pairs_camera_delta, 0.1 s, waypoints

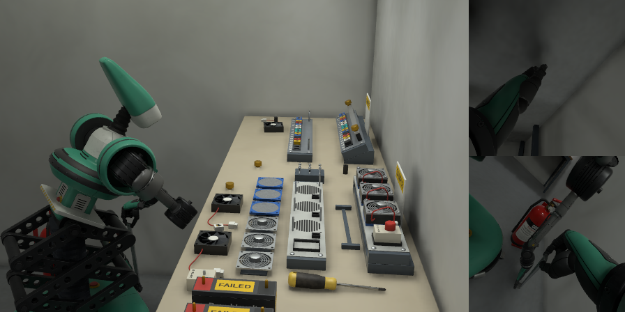R -458 296 2517, -17 89 43, -92 -30 26, 4, tips 15 33 124, 16 60 125, 7 45 63, -10 43 56, -22 42 51. L -462 530 2766, 58 0 82, 5 -100 -4, 30, tips 55 -104 74, 27 -143 97, 4 -154 101, -17 -145 98, -40 -123 85. Base. Camera 1509, -1 -95 -31

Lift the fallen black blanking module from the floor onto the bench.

R: position x=+9 y=-33 z=-7 rotation rx=+0.1 ry=-0.1 rz=+0.0 grip=-4 thumb thumb_x=+3 thumb_y=+24 thumb_z=-9 index index_x=+5 index_y=-26 index_z=-12 middle middle_x=+0 middle_y=+0 middle_z=+0 ring ring_x=+0 ring_y=-1 ring_z=+0 little little_x=+1 little_y=+0 little_z=+1 | L: position x=+13 y=-44 z=+3 rotation rx=+0.3 ry=+0.1 rz=-0.1 grip=+1 thumb thumb_x=+0 thumb_y=+0 thumb_z=+0 index index_x=+0 index_y=+0 index_z=+0 middle middle_x=+0 middle_y=+0 middle_z=+1 ring ring_x=+0 ring_y=+1 ring_z=+0 little little_x=+0 little_y=+0 little_z=+0 | base forward=+1 left=+0 turn_left=+0.0
